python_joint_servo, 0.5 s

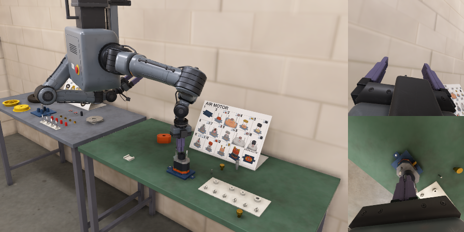R joints 79 67 -111 125 -66 -21 -116, 309 -313 986, 0 0 -100, 98 -17 0, 5. L joints -52 -6 1 138 -7 35 -4, 328 233 1246, 86 0 51, 0 -100 0, 94. Torso joints 588. Base. Camera -401 -1396 1640, 49 80 -35, 85 -52 2
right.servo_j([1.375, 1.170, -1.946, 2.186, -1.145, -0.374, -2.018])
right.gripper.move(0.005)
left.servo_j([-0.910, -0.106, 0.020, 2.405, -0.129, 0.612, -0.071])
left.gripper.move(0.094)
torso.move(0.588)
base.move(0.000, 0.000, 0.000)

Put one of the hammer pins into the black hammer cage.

right.servo_j([1.348, 1.158, -1.954, 2.160, -1.114, -0.390, -2.038])
right.gripper.move(0.000)
